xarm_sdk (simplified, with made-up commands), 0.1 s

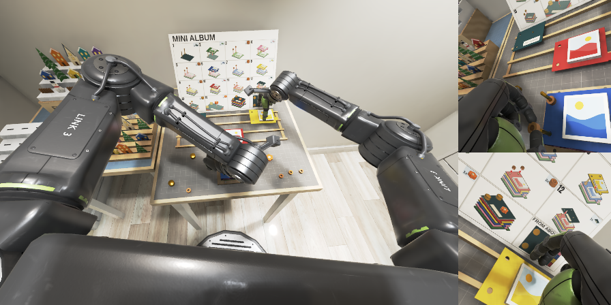R 647 -90 47, 2 0 -100, 99 14 2, 68, tips 15 5 125, 24 88 126, 6 89 125, -10 40 66, -21 39 59. L 345 42 64, 0 -1 -100, -74 -67 0, 3, tips 17 -33 106, 19 -58 108, 7 -45 63, -10 -43 56, -22 -42 51. Base. Head 5 57. Camera 94 5 547, 55 5 -84, 9 -100 0
right.set_servo_cartesian([647.5, -90.3, 47.0, 178.9, 0.3, 98.2])
right.set_gripper_position(603)
right.move_thumb(14.8, 5.2, 124.6)
right.move_index(23.5, 88.1, 125.6)
right.move_middle(6.3, 88.6, 125.3)
right.move_ring(-9.7, 39.7, 66.2)
right.move_little(-21.4, 38.7, 59.2)
left.set_servo_cartesian([344.8, 42.4, 64.4, 179.7, -0.2, -47.7])
left.set_gripper_position(29)
left.move_thumb(17.4, -33.4, 106.3)
left.move_index(18.6, -58.3, 107.7)
left.move_middle(6.6, -45.2, 63.1)
left.move_ring(-9.7, -43.0, 56.3)
left.move_little(-21.7, -41.8, 51.2)
base.move(0.0, 0.0, 0.0)
head.move(4.9, 56.6)

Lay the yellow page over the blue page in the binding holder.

right.set_servo_cartesian([647.5, -90.2, 47.1, 178.9, 0.2, 98.2])
right.move_thumb(15.0, 4.9, 124.6)
right.move_index(23.6, 87.9, 125.6)
right.move_middle(6.3, 89.0, 125.3)
right.move_ring(-9.8, 39.6, 66.2)
right.move_little(-20.9, 38.8, 58.6)
left.set_servo_cartesian([345.7, 42.4, 59.4, 179.8, -0.3, -47.8])
left.set_gripper_position(0)
left.move_thumb(18.0, -38.7, 103.4)
left.move_index(19.6, -52.3, 104.7)
left.move_middle(6.6, -44.8, 63.5)
left.move_ring(-9.8, -43.0, 56.5)
left.move_little(-21.4, -41.8, 51.2)
base.move(0.0, -0.1, 0.0)
